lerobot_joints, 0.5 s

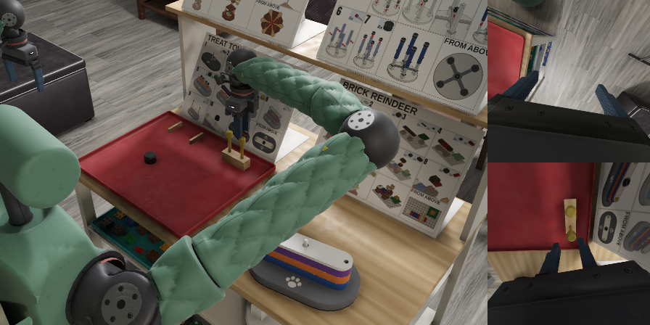R joints 120 32 -111 103 -66 82 -27, 743 -63 143, -1 -1 -100, 100 2 -1, 34. L joints 122 87 -92 119 107 -115 36, 517 553 226, 0 0 -100, 0 100 0, 110. Torso joints 453. Camera -339 -710 989, 68 41 -61, 52 -86 1
{"right_j1.pos": 120.4, "right_j2.pos": 31.8, "right_j3.pos": -110.6, "right_j4.pos": 102.5, "right_j5.pos": -65.7, "right_j6.pos": 81.8, "right_j7.pos": -27.2, "right_grip.pos": 31, "left_j1.pos": 122.4, "left_j2.pos": 87.1, "left_j3.pos": -92.0, "left_j4.pos": 119.1, "left_j5.pos": 106.9, "left_j6.pos": -115.3, "left_j7.pos": 35.7, "left_grip.pos": 100, "t1.pos": 453.3}

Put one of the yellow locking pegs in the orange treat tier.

{"right_j1.pos": 120.0, "right_j2.pos": 31.2, "right_j3.pos": -110.4, "right_j4.pos": 101.9, "right_j5.pos": -66.1, "right_j6.pos": 81.5, "right_j7.pos": -27.2, "right_grip.pos": 31, "left_j1.pos": 122.4, "left_j2.pos": 87.1, "left_j3.pos": -92.0, "left_j4.pos": 119.1, "left_j5.pos": 106.9, "left_j6.pos": -115.2, "left_j7.pos": 35.7, "left_grip.pos": 100, "t1.pos": 453.4}
